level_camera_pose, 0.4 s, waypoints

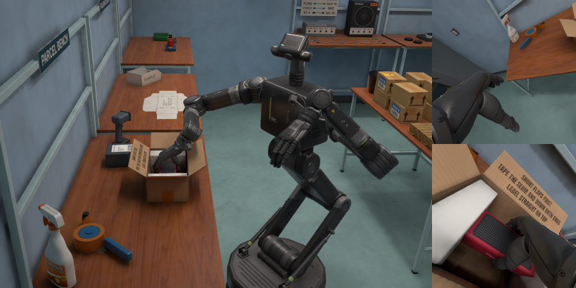R -189 950 1700, -1 100 -1, -99 -1 -12, 68, tips 15 3 124, 21 86 126, 4 86 126, -13 86 122, -27 89 109. L 259 664 1319, 0 100 0, 83 0 56, 96, tips 15 12 123, 21 -106 124, 4 -106 125, -13 -107 122, -28 -104 102. Base. Camera 1012, 1 42 91, 100 -3 0
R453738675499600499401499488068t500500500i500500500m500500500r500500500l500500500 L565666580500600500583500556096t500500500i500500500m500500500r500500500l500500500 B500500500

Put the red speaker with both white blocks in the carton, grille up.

R453738675500600499401500488056t500499500i500501500m500501500r500501500l499503499
